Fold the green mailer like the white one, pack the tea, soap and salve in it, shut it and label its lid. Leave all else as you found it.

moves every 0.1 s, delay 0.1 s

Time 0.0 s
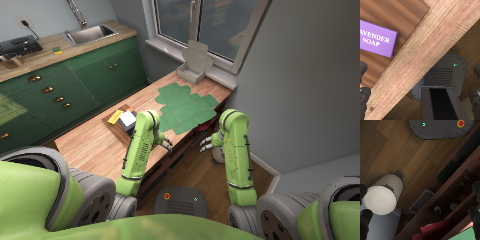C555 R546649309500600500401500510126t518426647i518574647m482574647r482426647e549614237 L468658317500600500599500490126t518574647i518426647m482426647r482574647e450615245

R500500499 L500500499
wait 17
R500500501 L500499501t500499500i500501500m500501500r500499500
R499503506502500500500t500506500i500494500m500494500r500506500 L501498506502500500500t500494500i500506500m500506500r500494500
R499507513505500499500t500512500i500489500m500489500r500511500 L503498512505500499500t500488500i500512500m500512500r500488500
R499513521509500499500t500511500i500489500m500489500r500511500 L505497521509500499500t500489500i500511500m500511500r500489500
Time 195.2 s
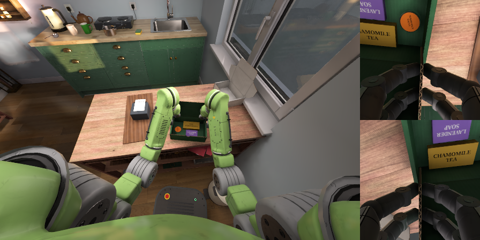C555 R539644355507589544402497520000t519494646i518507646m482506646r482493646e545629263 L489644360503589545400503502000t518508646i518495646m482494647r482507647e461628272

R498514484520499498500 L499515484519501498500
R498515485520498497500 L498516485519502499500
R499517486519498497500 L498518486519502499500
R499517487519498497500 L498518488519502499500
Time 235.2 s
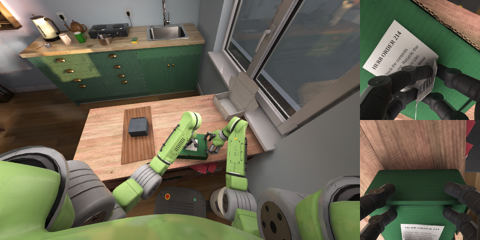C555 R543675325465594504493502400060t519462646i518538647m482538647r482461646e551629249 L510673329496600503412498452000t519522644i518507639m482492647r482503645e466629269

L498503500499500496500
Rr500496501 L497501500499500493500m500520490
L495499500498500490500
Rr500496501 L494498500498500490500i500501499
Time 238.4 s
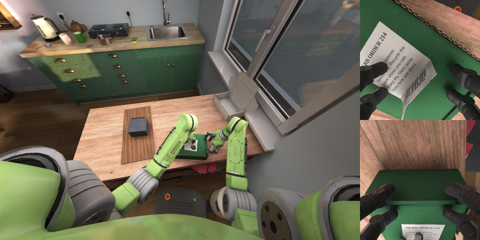C555 R543675325465594504493502400060t519462646i518538647m482538647r482462646e551629248 L506674326498600503412499452077t518544646i518451646m482450647r482544647e462630265

L497503499i500502501m500506500
L497503499i500504501
L496503498i500506501
L496503498i500508500
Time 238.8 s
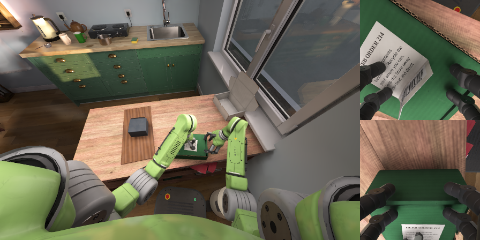C555 R543675325465594504493502400060t519462646i518538647m482538647r482462646e551629248 L505673326498600503412499452080t518544646i518448647m482456647r482544647e462630264

L496503498i500510500
Li500511500
Rr500495502 L497503499i500509500
L496503498i500508500e498496498
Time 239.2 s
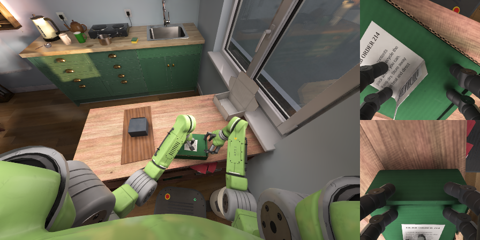C555 R543675325465594504493502400060t519462646i518538647m482538647r482462646e551629248 L504674325498600503412499452074t518544646i518454646m482456647r482544647e461630264

L496503498
L497503498
L497503499i500503501
L498503499m500502500
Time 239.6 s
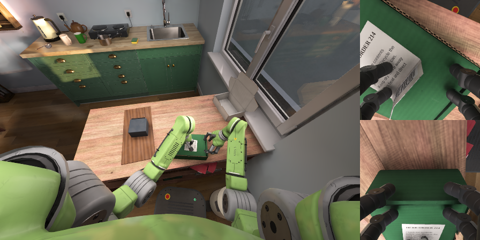C555 R543676325465594505493502400060t519462646i518538647m482538647r482462647e551630248 L503675325497600503412499452070t518544646i518458646m482455647r482544647e460630263

Li500503501
Rr500495501 Li500503501
hold
L500502500i500502500
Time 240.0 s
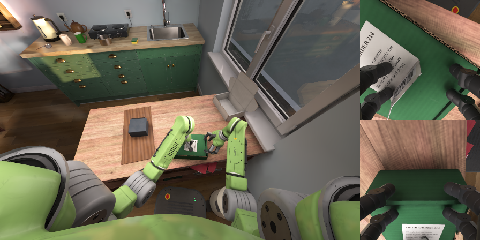C555 R544676325465594505493502400060t519462646i518538647m482538647r482462647e551630248 L503675325498600503412499452070t518544646i518457647m482456647r482544647e460630263

L500500500
L501498500499503502500
L503496501499507502500
L504495503499511502500i500499500
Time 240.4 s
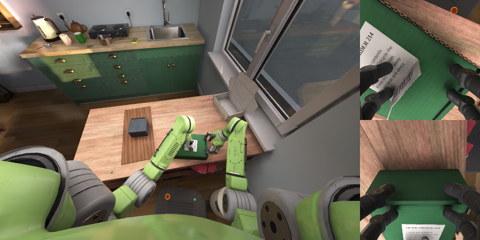C555 R544676325465594505493502400060t519462646i518538647m482538647r482462646e551630248 L503674324496600502411497455069t518544646i518459647m482456647r482544647e461629263

Rr500494501 L504496504499514503500i500498500
L504496504498517504500i500497500
L504497504498518504500
L504498504498518504500
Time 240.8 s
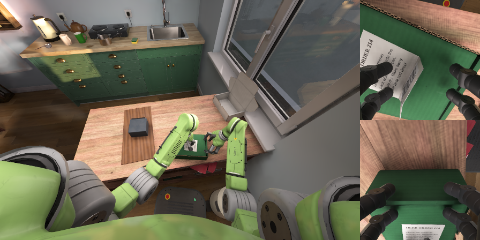C555 R543676325465594504493502400060t519462646i518538647m482538647r482462646e551630248 L504672326492600501403492476071t518544646i518457647m482456647r482544647e464626266

Rr500494502 L505498504498518503500
L505499504498516503500
L506501503499512502500
L508503501499508501500
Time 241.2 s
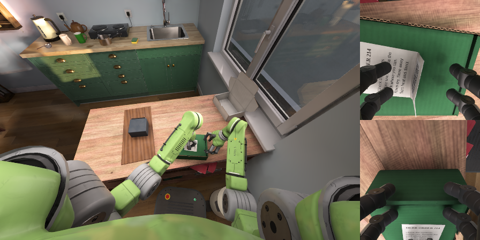C555 R543676325465594504493502400060t519462646i518538647m482538647r482462646e551630248 L506672327487599501401487500072t518544646i518456647m482456647r482544647e467623269

L511505500500504501500
L510504500
L505502500500500500500
L496501500m500499500
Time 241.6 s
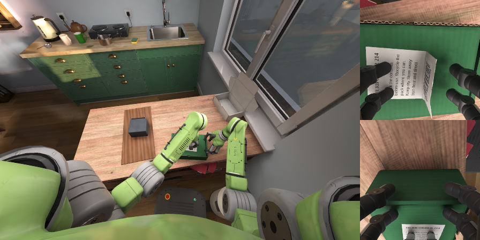C555 R543676325465594505493502400060t519462646i518538647m482538647r482462647e551630248 L510673328486599501401486506072t518544646i518456647m482458646r482544647e469623270

L486501501m500497500
L479501502
L476501502
L477501502m500501501
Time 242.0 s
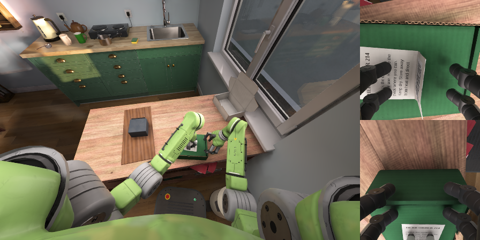C555 R543676325465594505494502400060t519462646i518538647m482538647r482462647e551630248 L503673328487599501401487506072t518544646i518456647m482454646r482544647e465624268

L478501502
L480501503
L481501502m500503501
L481499502i500502500m500506500
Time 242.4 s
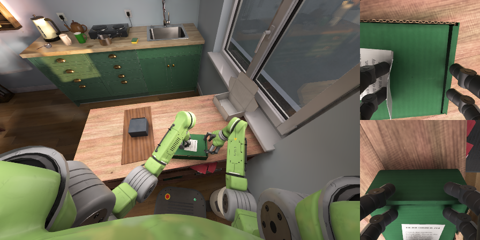C555 R543676325465594505494502400060t519462646i518538647m482538647r482462647e551630248 L496673329487599501401487506075t518544646i518453647m482449646r482544647e461624266

Rr500494501 L483494502i500506500m500511500
L490486502i500502500m500504500
L495485501m500501500
L499489500m500499500
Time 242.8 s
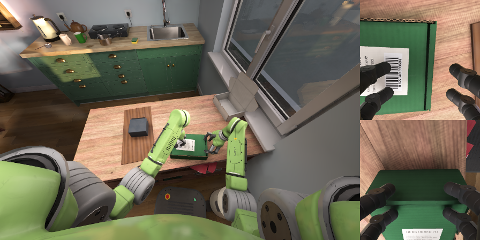C555 R544676325465594505493502400060t519462646i518538647m482538647r482462646e551630248 L490669330487599501401486506072t518544646i518456647m482457647r482544646e460622265

L500494500
hold
hold
hold
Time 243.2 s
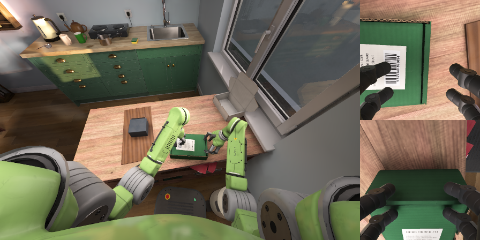C555 R544676325465594504493502400060t519462646i518538647m482538647r482462646e551630248 L490667330486599501401486506072t518544646i518456647m482456647r482544647e460621265

L497505500
L493510500
L490514499
L490515499
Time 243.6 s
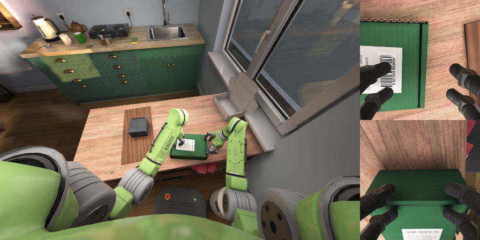C555 R544676325465594504493502400060t519462646i518538647m482538647r482462646e551630248 L487671329486599501401486506072t518544646i518456647m482456647r482544646e459623264

L494512500
L498507500
L501504500
Rr500494502 L504504500
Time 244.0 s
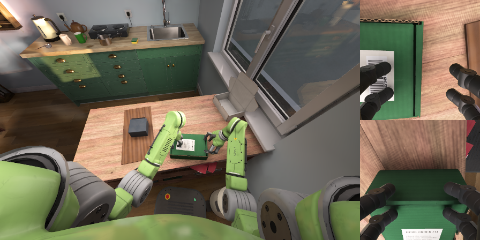C555 R544676325465594504493502400060t519462646i518538647m482538647r482461646e551630248 L486673330487599501401487506072t518544646i518456647m482457646r482544646e458625263

L509504499m500498501
L513503499
L517503499m500494501
L519503498i500498500m500492501
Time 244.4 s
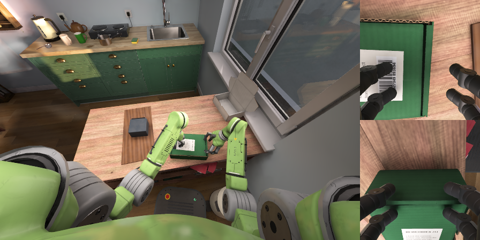C555 R544676325465594505493502400060t519462646i518538647m482538647r482462647e551630248 L492673329487599501401487506070t518544646i518458646m482461646r482544646e460625264

L519503498i500497500m500491501
L520503498m500490501
L520503498m500489501
Rr500495501 L520503497i500498501m500488501e508497505
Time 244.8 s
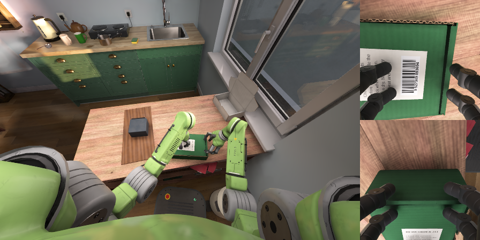C555 R544676325465594505493502400060t519462646i518538647m482538647r482462647e551630248 L500673329487599502401486506072t518544646i518456646m482460646r482544646e463625267

L520503497m500487501e509497505
L520503498e509498506
L518504498m500488500e509500506
L516504498m500488500e508499505
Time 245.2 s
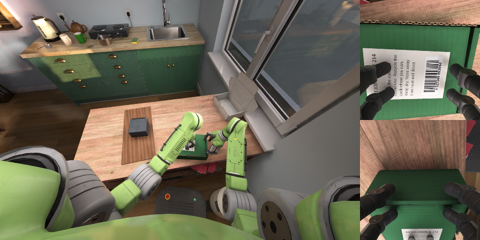C555 R544676325465594505493502400060t519462646i518538647m482538647r482461646e551630248 L507673328487599502401487506072t518544646i518456647m482457647r482544646e467624269

L511504498i500499500m500488500
L507502499
L501498499
L496493500i500500499
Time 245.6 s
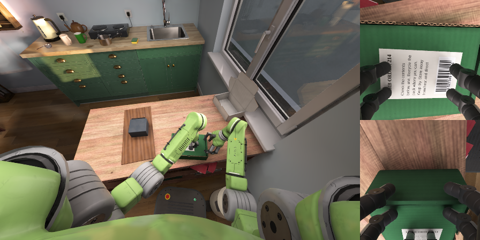C555 R544676325465594505493502400060t519462646i518538647m482538647r482462646e551630248 L509673327487599501401487506073t518544646i518455647m482449647r482544646e468624270

L488486501m500499500
L482481502i500501500m500507500
L481484502m500509500
L485489501
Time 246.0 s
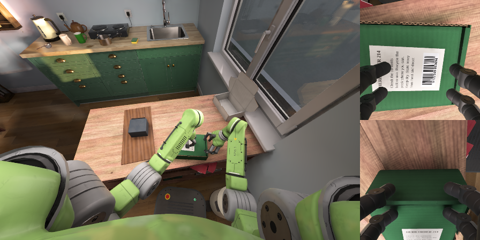C555 R544676325465594504494502400060t519462646i518538647m482538647r482462646e551630248 L503666328487599501401487506072t518544646i518456647m482452647r482544646e465620268

L491495501m500504500
Rr500495502
L500500500
hold
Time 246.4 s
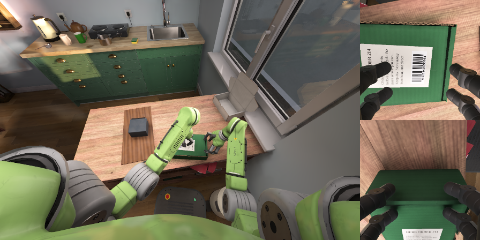C555 R543676325465594505493502400060t519462646i518538647m482538647r482462647e551630248 L501665328486599501401486506072t518544646i518456647m482456647r482544647e464620268

R500505498 L499499500
R503501498 L496496501
R506496498t500497500i500503500m500503500r500492501 L490493501
R513488498t500494500i500506500m500506500r500489500 L481489501
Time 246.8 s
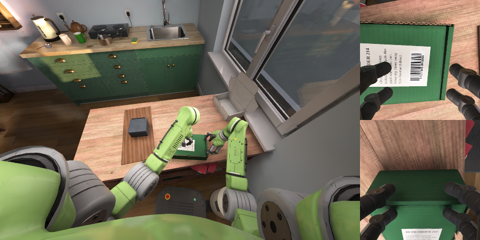C555 R545676325465594503493501400061t519462646i518538647m482538647r482458648e551629248 L499663328486599501401486506072t518544646i518456647m482456647r482544646e463619267

R520480498r500495499 L472488500
R525479497r500501499 L464490500
R526481497 L459492500
R520486498 L460494501
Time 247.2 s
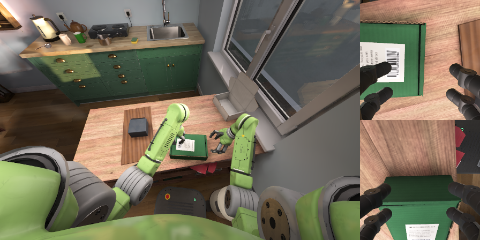C555 R555668324466594503493501400071t519456646i518543647m482544647r482455647e553624250 L484659329487599501401487506072t518544646i518456647m482456647r482544646e458616263

R513491498 L464495502
R507496499 L472497501
L481498500
L491499500
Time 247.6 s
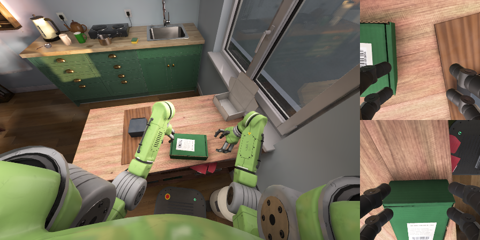C555 R558665324466594503493500400071t519456646i518543647m482544647r482455647e554623251 L472658330487599501401487506072t518544646i518456647m482456647r482544646e455616259

L497499500
hold
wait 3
L499500498
hold
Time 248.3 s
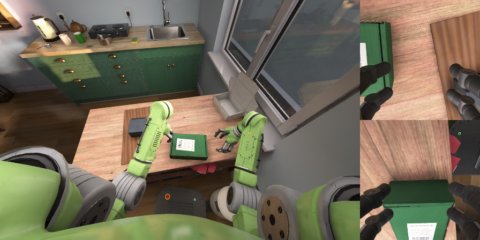C555 R558665324466594503493500400071t519456646i518543647m482544647r482455647e553623251 L472658330486599501401486506072t518544646i518456647m482456647r482544646e454616259

R499499499 L500499498
hold
hold
hold
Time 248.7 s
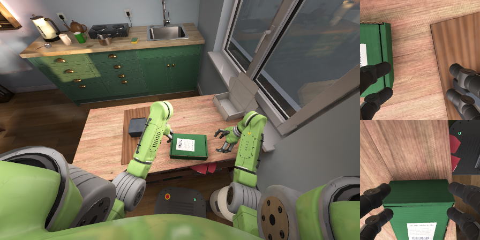C555 R558665324466594503493500400071t519456646i518543647m482544647r482455647e553623251 L472657330486599501401486506072t518544646i518456647m482456647r482544646e454615259

hold
hold
hold
hold
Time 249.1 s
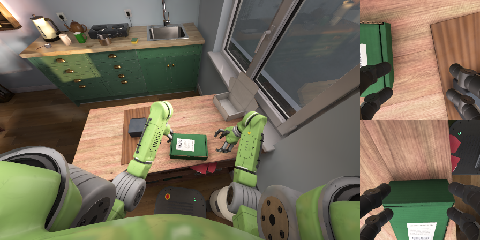C555 R558665324466594503493500400071t519456646i518543647m482544647r482455647e553623251 L472658330486599501401486506072t518544646i518456647m482456647r482544646e454615259

hold
hold
hold
hold
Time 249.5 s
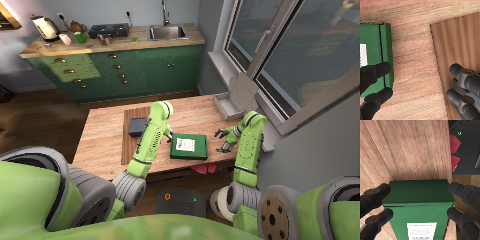C555 R558665324466594503493500400071t519456646i518543647m482544647r482455647e553623251 L472658330486599501401486506072t518544646i518456647m482456647r482544647e454615259

done
